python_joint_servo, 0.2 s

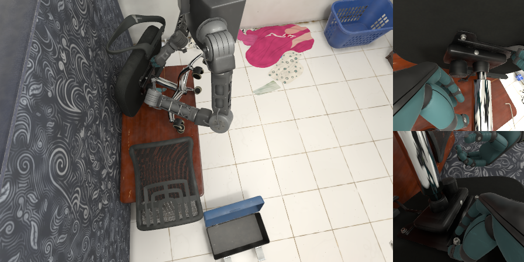R joints -21 31 -57 131 -53 -68 1, 283 -99 688, 56 -54 -63, 64 76 -8, 11, tips 15 29 125, 15 65 125, 6 44 74, -10 40 66. L joints 2 41 -35 115 64 -73 33, 288 92 667, -69 -38 -62, -73 42 55, 22, tips 15 -29 124, 21 -66 126, 4 -66 125, -12 -66 122. Torso joints 244. Base. Camera 322 795 1839, -12 -32 -94, -95 32 1
right.servo_j([-0.361, 0.536, -1.001, 2.279, -0.926, -1.188, 0.015])
right.gripper.move(0.011)
right.move_thumb(0.015, 0.029, 0.125)
right.move_index(0.015, 0.065, 0.125)
right.move_middle(0.006, 0.044, 0.074)
right.move_ring(-0.010, 0.040, 0.066)
left.servo_j([0.038, 0.713, -0.618, 2.007, 1.118, -1.278, 0.572])
left.gripper.move(0.022)
left.move_thumb(0.015, -0.029, 0.124)
left.move_index(0.021, -0.066, 0.126)
left.move_middle(0.004, -0.066, 0.125)
left.move_ring(-0.012, -0.066, 0.122)
torso.move(0.244)
base.move(0.000, 0.000, 0.000)

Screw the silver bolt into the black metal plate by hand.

right.servo_j([-0.245, 0.278, -0.993, 2.166, -0.787, -1.591, -0.448])
right.gripper.move(0.010)
left.servo_j([0.040, 0.713, -0.617, 2.005, 1.119, -1.279, 0.571])
left.move_thumb(0.015, -0.028, 0.124)
left.move_middle(0.004, -0.066, 0.124)
